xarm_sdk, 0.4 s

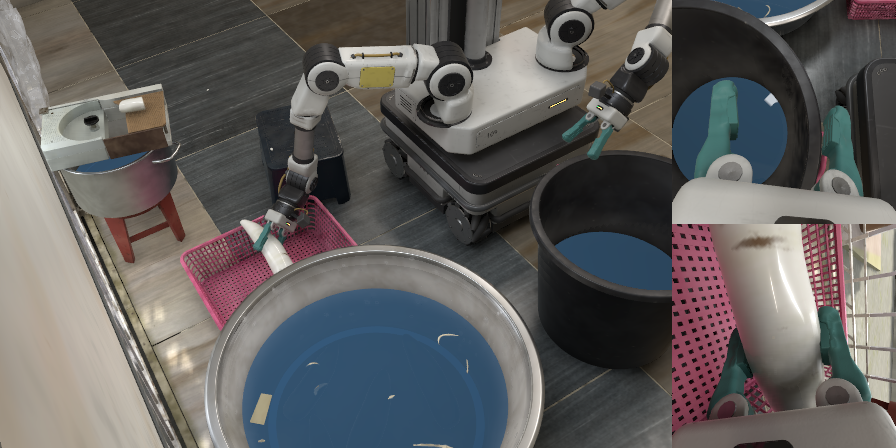R 2 -655 118, 38 -77 -51, 7 -53 84, 51. L 373 -66 416, 2 -74 -68, -96 17 -21, 72. Camera 1118 -979 1360, -63 29 -72, 49 87 -8
right.set_servo_cartesian([1.8, -655.0, 118.3, 121.3, -8.6, 21.3])
right.set_gripper_position(607)
left.set_servo_cartesian([373.5, -66.0, 416.1, -162.7, -44.9, -112.5])
left.set_gripper_position(850)

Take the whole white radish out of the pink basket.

right.set_servo_cartesian([0.9, -655.5, 120.2, 121.4, -8.6, 21.3])
right.set_gripper_position(490)
left.set_servo_cartesian([373.5, -66.0, 416.0, -162.8, -44.9, -112.5])
